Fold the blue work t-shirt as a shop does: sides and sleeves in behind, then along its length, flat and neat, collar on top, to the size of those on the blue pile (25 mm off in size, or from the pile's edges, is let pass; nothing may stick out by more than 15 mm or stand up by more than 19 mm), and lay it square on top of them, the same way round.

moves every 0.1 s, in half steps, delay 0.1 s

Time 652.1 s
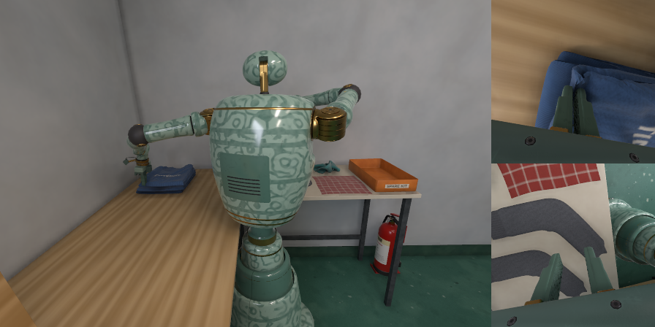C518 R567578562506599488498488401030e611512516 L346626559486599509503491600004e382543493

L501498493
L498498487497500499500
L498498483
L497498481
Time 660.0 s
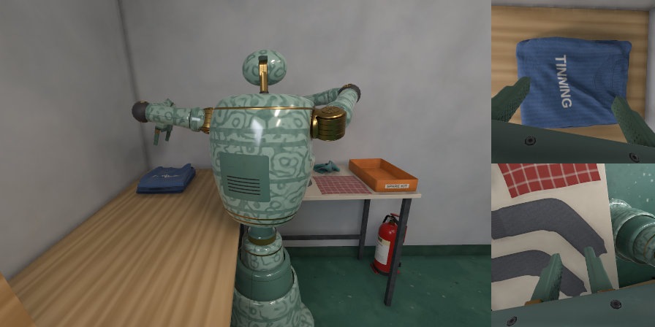C518 R566578562506599488498488401030e611512516 L371571589467594507525502597106e383520512

L508484516
L503494505
hold
hold
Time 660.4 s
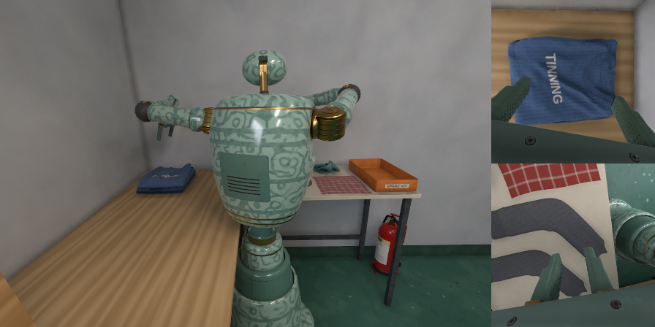C518 R566578562506599488498488401030e611512516 L373567594466594509527501596106e383520516

L495506503501506502500
L491512509499510503493
L484520517496516502500
L478530524495522503489
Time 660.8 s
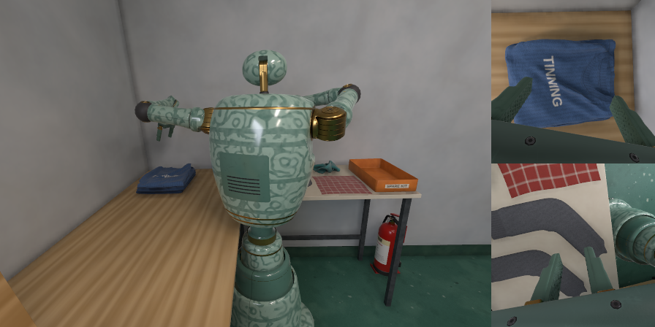C518 R566578562506599488498488401030e611512516 L372569595465593510531501595099e383520516

L470540530494530505500
L468546534494534505491
L468548534494538505500
L468548534492538506491
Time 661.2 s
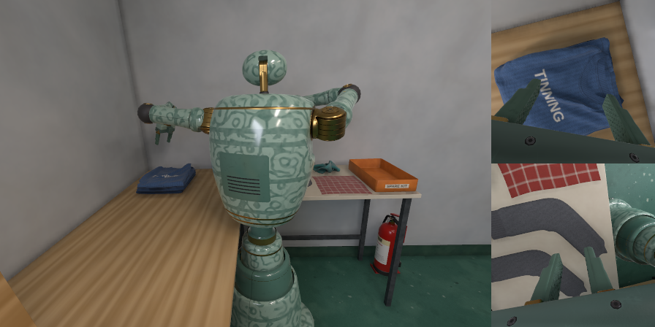C518 R566578562506599488498488401030e611512516 L366578602465593513551507586082e384522520

L469550531492538506500
L471550528492538506491
L473550527494538505500
L474550524494538505491
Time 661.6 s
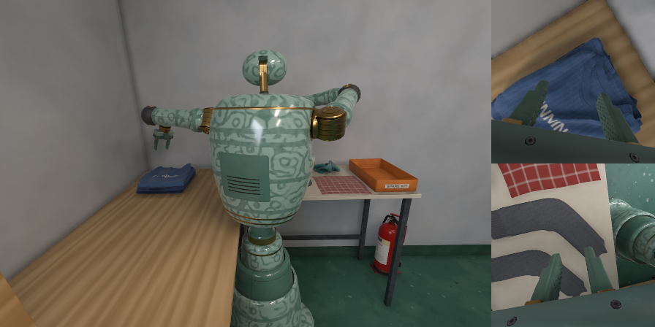C518 R566578562506599488498488401030e611512516 L360589608466592517572514568064e385526526

L475550521495538507500
L477550520495538507492
L478550520495538509500
L480552519495538509491
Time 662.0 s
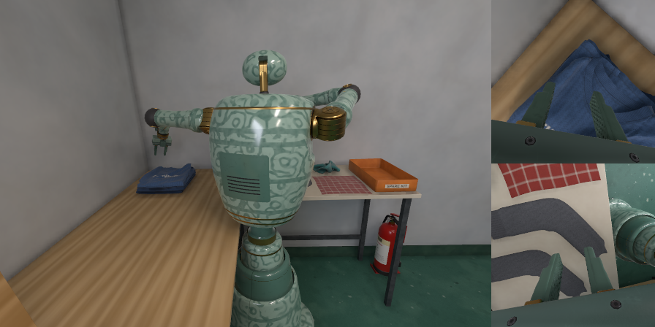C518 R566578562506599488498488401030e611512516 L355600613467592522587520545047e386529530

L481552516497538508500
L482550513497536508494
L486544512497532508500
L488536508498526505500
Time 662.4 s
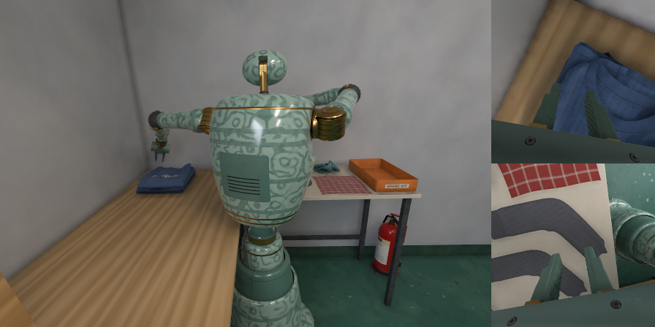C518 R566578562506599488498488401030e611512516 L351611616468590529594526520032e388533535

L492526506499520503500
L495516503499514503500
L497508499
L499502498501502502497
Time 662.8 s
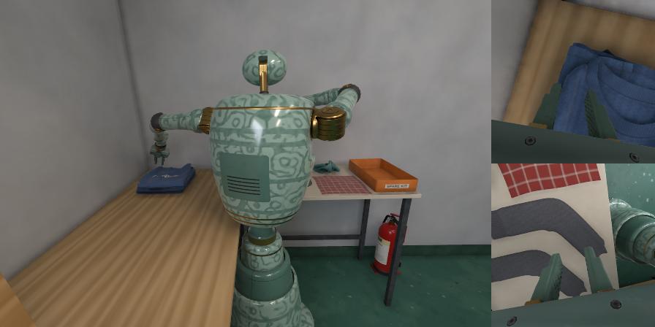C518 R566578562506599488498488401030e611512516 L349616618470590532595529507032e390535538

L500498500500500500497
L500498500
hold
hold
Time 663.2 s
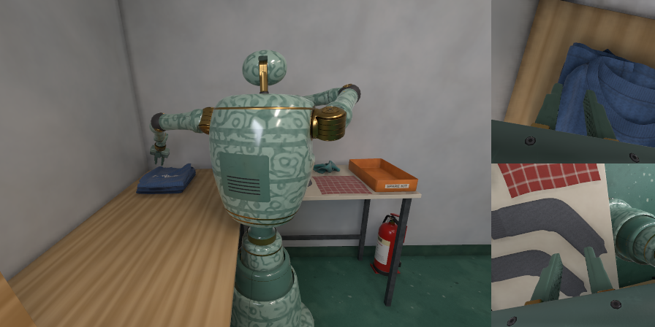C518 R566578562506599488498488401030e611512516 L349616618470590532595529507029e390536538

L496510502501500502500
L492522506
L491528509503500501500
L491528509
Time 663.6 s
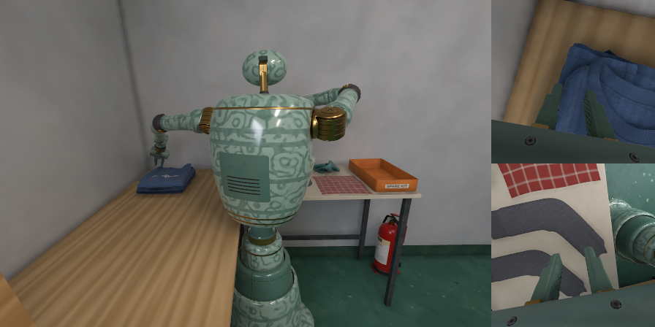C518 R566578562506599488498488401030e611512516 L348619618470590532595530507029e391537540

L491528509501498502500
L490526507501498502500
L496516504501500502500
L498504501
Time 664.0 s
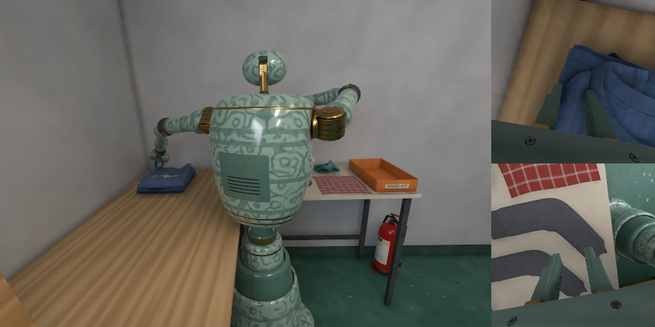C518 R566578562506599488498488401030e611512516 L346625620469589533595530508029e394542544

hold
hold
L500498500500500500494
hold
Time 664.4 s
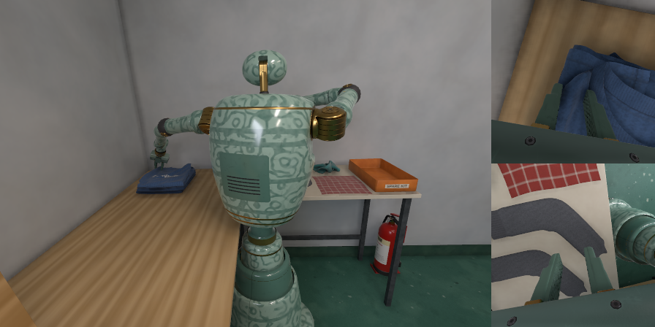C518 R566578562506599488498488401030e611512516 L346625620468589533595531508028e395543545

hold
hold
L500500500500500500494
hold
L497500499
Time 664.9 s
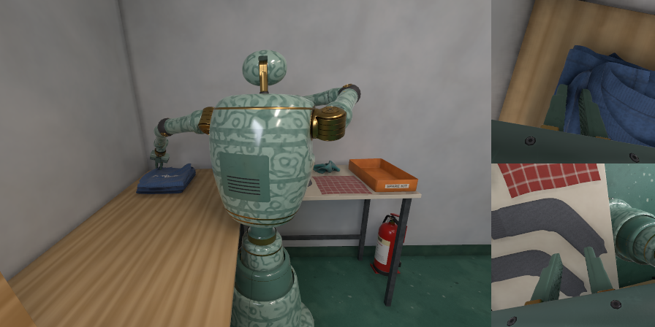C518 R566578562506599488498488401030e611512516 L346625620468589533595531508017e395543545

hold
hold
hold
L500498500502500499494
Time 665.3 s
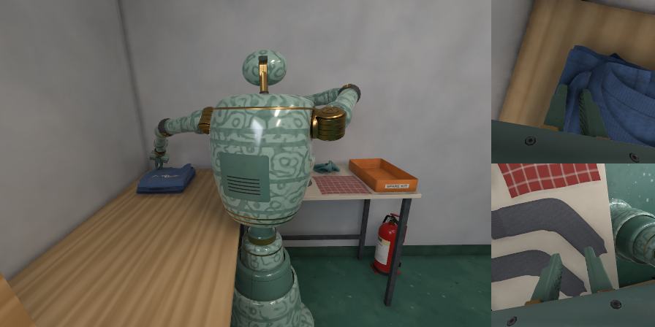C518 R566578562506599488498488401030e611512516 L346625620469589533595531508017e395543545

hold
L499498498
hold
L499498498500500500494
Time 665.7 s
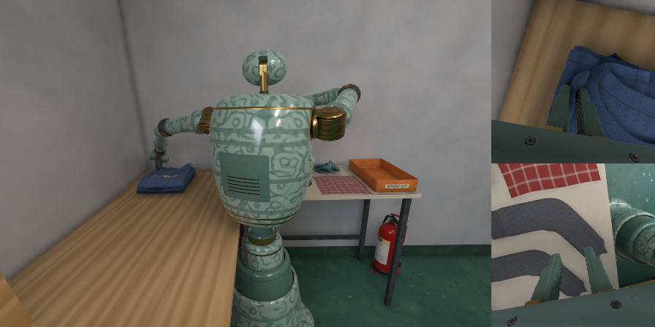C518 R566578562506599488498488401030e611512516 L346625620469589533595530508011e395543545

L499498498500500500494
hold
L500500500
hold
L500500500500500500490
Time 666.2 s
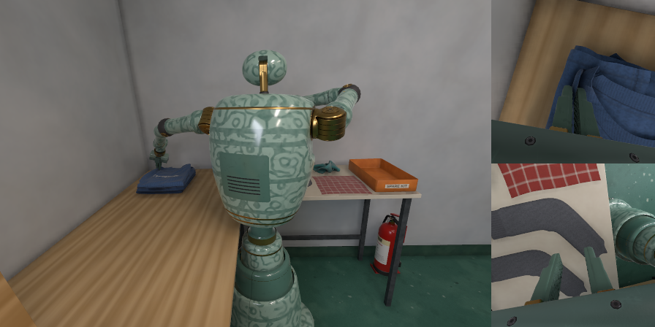C518 R566578562506599488498488401030e611512516 L346625620469589533595530508005e395543545

hold
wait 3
L497498499
hold
hold
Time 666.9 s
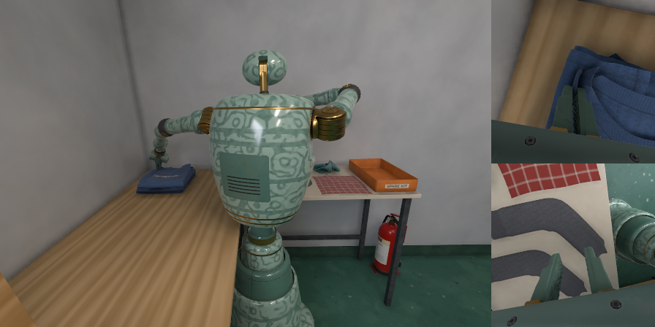C518 R566578562506599488498488401030e611512516 L346625620469589533595530508004e395543545

hold
L501494502501500502500
L500490504504500503500
L499486507506498504500
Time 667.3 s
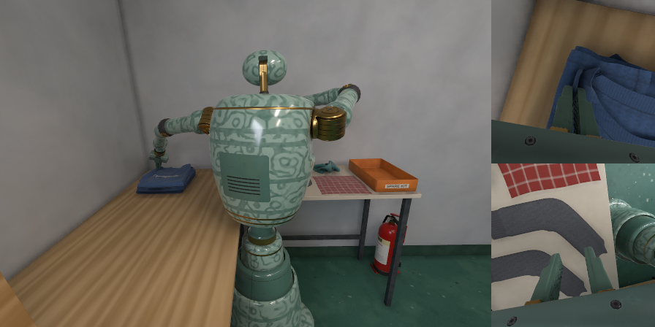C518 R566578562506599488498488401030e611512516 L346625620469589534595530508004e395543545

L501486511508498503500
L500486518510500502500
L501490524510500502500
L502494526513498503500
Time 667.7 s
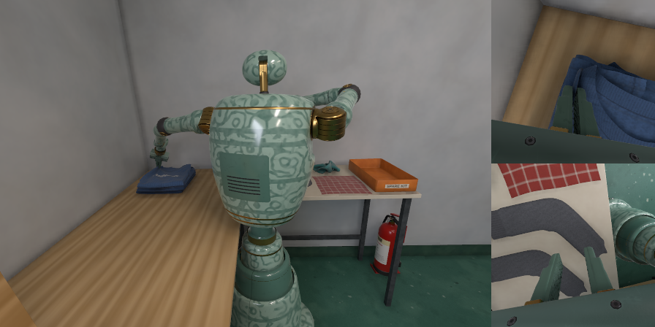C518 R566578562506599488498488401030e611512516 L346622623467586538594532511004e394542544

L503496523513498503500
L502500521512500501500
L500502518510500502500
L501502515507500501500
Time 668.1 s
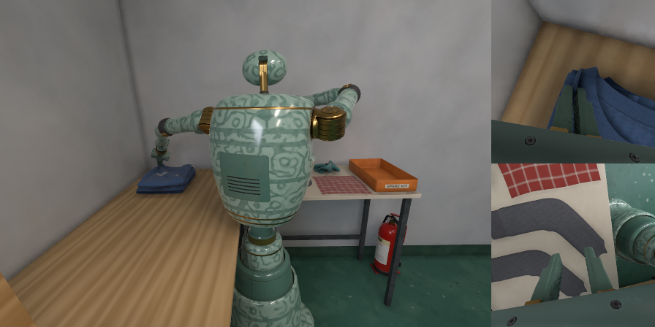C518 R566578562506599488498488401030e611512516 L346622628466583544594532514004e395543545

L501500511504500500500
hold
L500500500503500501500
hold
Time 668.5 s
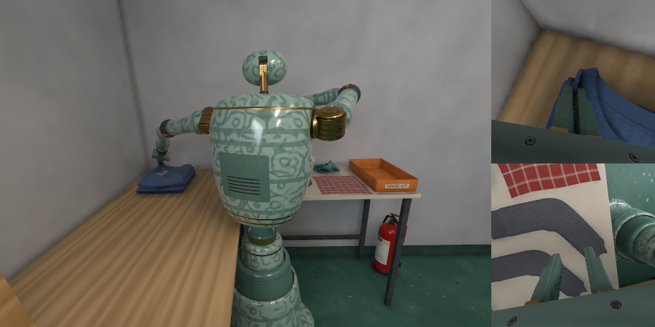C518 R566578562506599488498488401030e611512516 L346622630466581547594531515004e396545547

hold
hold
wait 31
L504504500
L507510501
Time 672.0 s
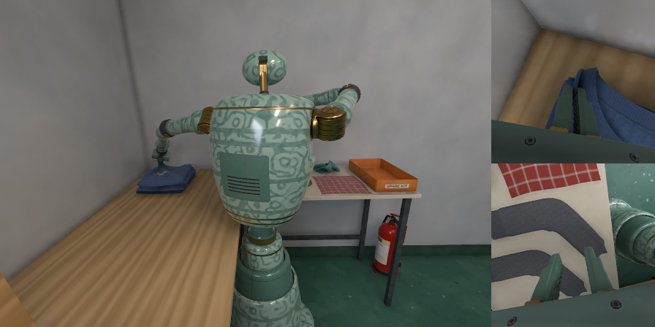C518 R566578562506599488498488401030e611512516 L346622630465581548594531515004e396545546

L506512499501500502500
L502508499504498503510
L496504500504498503509
L491500500
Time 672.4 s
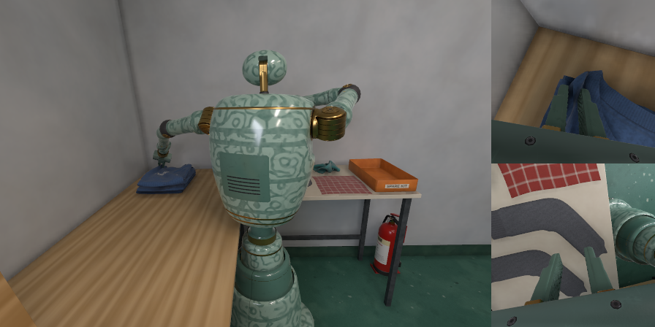C518 R566578562506599488498488401030e611512516 L347624630464580549593532517014e396545546

L487496500504498503500
L482494500507496505500
L484494499
L487492497504500503505
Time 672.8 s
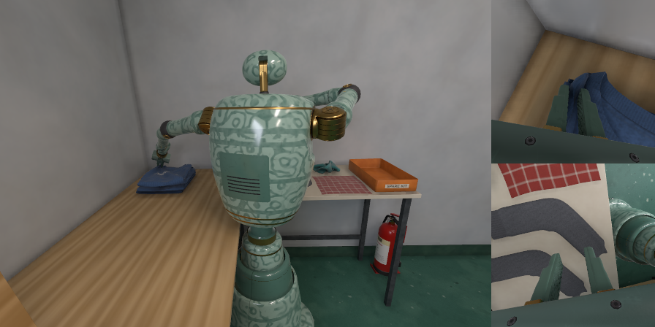C518 R566578562506599488498488401030e611512516 L344624630461577551592534519013e397546547

L496480496
L505466491500500500505
L511462490496500497500
L518462491494502496514
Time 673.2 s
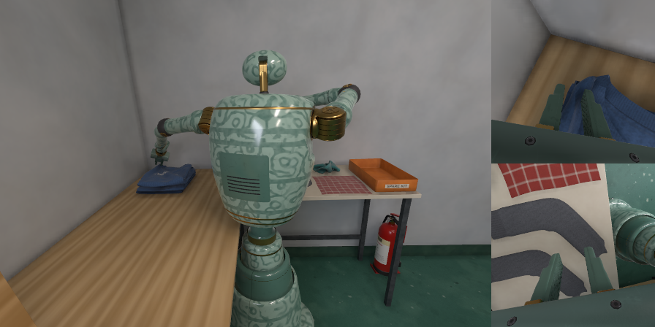C518 R566578562506599488498488401030e611512516 L344619629461577551592534519023e394543544

L530454492490504494500
L540444491485504492516
L552442488482504491500
L564450489481506489521
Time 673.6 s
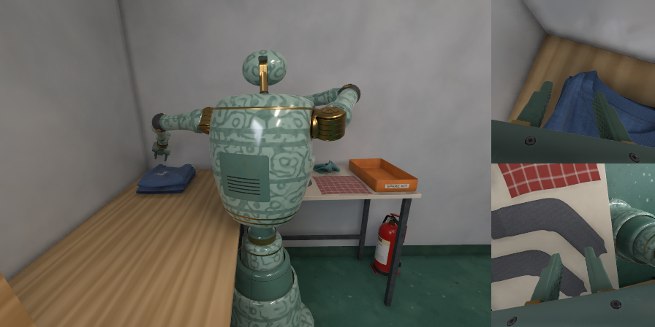C518 R566578562506599488498488401030e611512516 L351609628466582545594531514053e391536539

L571464490482506486500
L574478492483506484518
L577486493485506483500
L577490493485506483508
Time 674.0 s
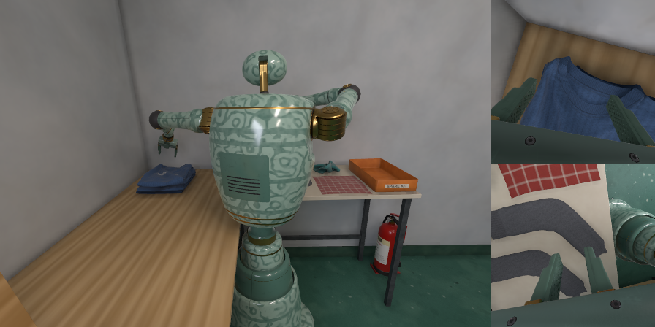C518 R566578562506599488498488401030e611512516 L365602626475590536597524507092e389532536

L563496496487506487500
L543498497491504491500
L521500498
hold
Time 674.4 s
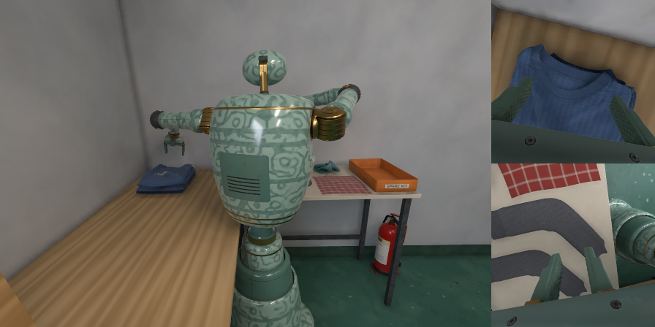C518 R566578562506599488498488401030e611512516 L376601625483594529599517502100e389532537

L502500499
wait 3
L500498500
hold
hold
L500498500
hold
hold
L498496492502496499497
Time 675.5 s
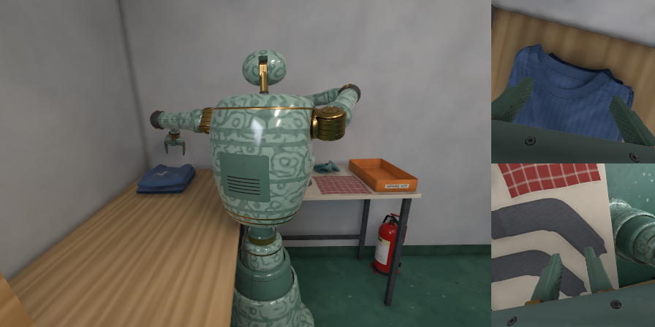C518 R566578562506599488498488401030e611512516 L377601625484594529599517502100e390533537

L495494485501490497494
L489492474503482496500
L486490467504476496495
L482488455506470495500
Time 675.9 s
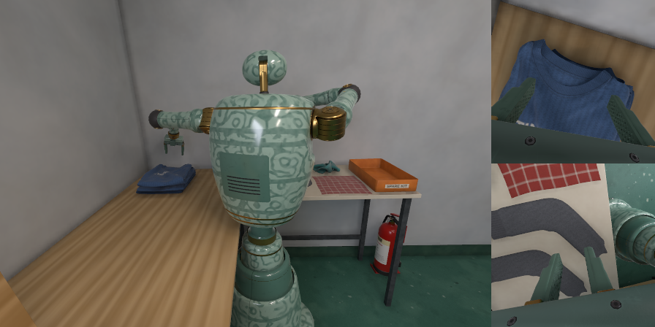C518 R566578562506599488498488401030e611512516 L376600622483594529598515509094e388531535

L481488447506464495494
L480490441507462492500
L480492441507462492495
L478494442507462492500
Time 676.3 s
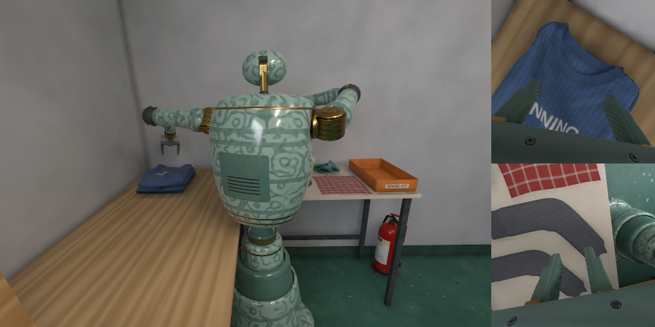C518 R566578562506599488498488401030e611512516 L371598612480594529594510533083e385526526

L481496443505462493494
L481498443505462493500
L482498440505462493495e494486452
L482500440507462492500e495490449
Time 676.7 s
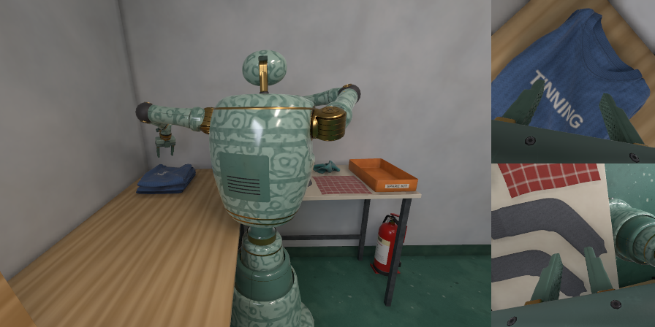C518 R566578562506599488498488401030e611512516 L367598600477593527581503558072e383521516

L482500440510462493494
L481504438510462493500
L482506437510462493495
L484510436510464493500
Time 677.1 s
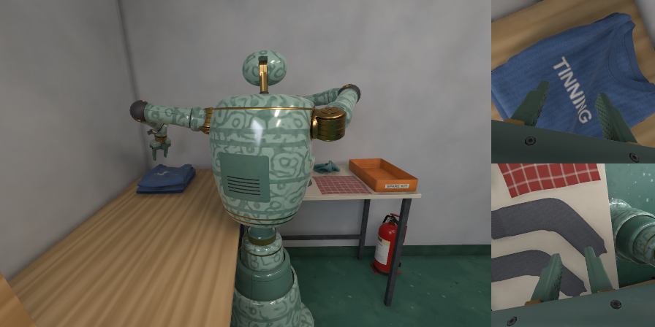C518 R566578562506599488498488401030e611512516 L363598588474593526562495578061e382518505

L484514436510464493494
L484518436513464494500
L484520436513462494495e504510445
L483522435512462492500
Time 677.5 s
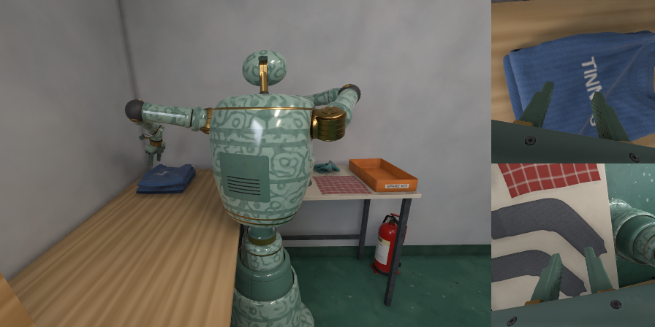C518 R566578562506599488498488401030e611512516 L359601575472592527539486591050e383517495

L486524436510464493496
L488522444508468494500
L490518453506474495500
L492514466505480497500
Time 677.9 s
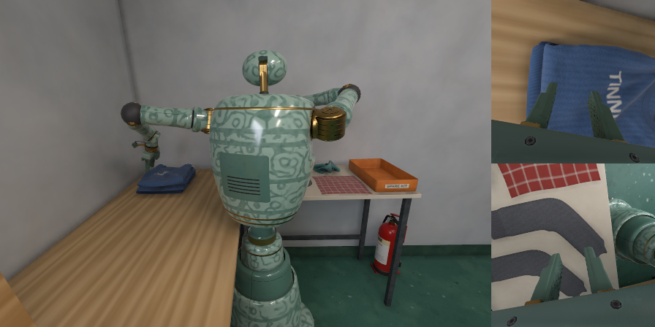C518 R566578562506599488498488401030e611512516 L356605562469592526513477596041e384520484

L495510476504486498500
L498504487
hold
L501500497500500500500
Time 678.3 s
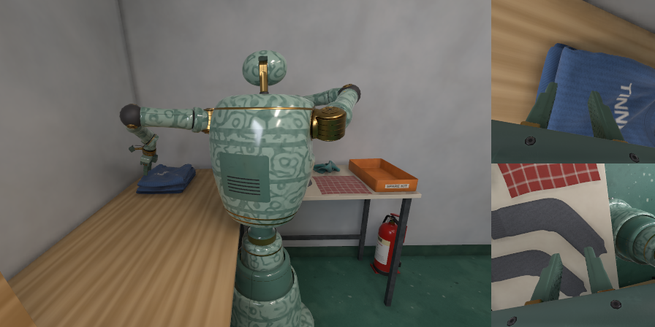C518 R566578562506599488498488401030e611512516 L355607557468591525503474597041e385521480

hold
L500498500
hold
L501498502
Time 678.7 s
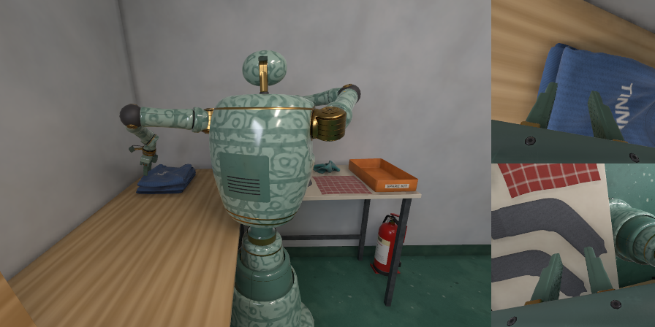C518 R566578562506599488498488401030e611512516 L355607557468591525503474597041e385521480

L503500505 B500500502
L504500509500502500500 B500500504
L505500511 B500500506
L509498513500504500500 B500500507
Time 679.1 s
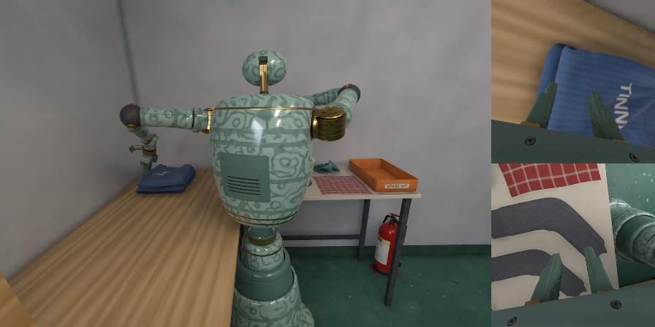C518 R566578563506599488498488401030e611512517 L355607557468591525503474597041e385521480

L513498518500504500500 B500500509
L515500522500504500500 B500500510
L514500524500504500500 B500500511
L516500528500506500500 B500500513
